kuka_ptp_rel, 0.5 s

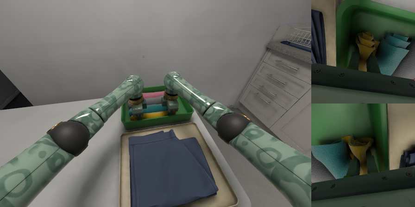R joints 74 7 -49 50 88 -118 -24, 639 -128 35, -2 3 -100, -100 -7 2, 16. L joints 78 -5 -55 41 86 -112 -12, 628 31 36, -1 -3 -100, 100 7 -1, 17. Torso joints 237. Base. Head -6 42. Camera 194 -9 527, 74 -8 -67, -11 -99 0

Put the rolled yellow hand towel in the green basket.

R: PTP_REL {A1 -0.11, A2 0.12, A3 -0.07, A4 0.33, A5 -0.83, A6 0.88, A7 -0.35}
R: GRIP(30.7)
L: PTP_REL {A1 -0.57, A2 0.72, A3 -0.44, A4 2.04, A5 -0.91, A6 0.40, A7 0.30}
L: GRIP(31.6)
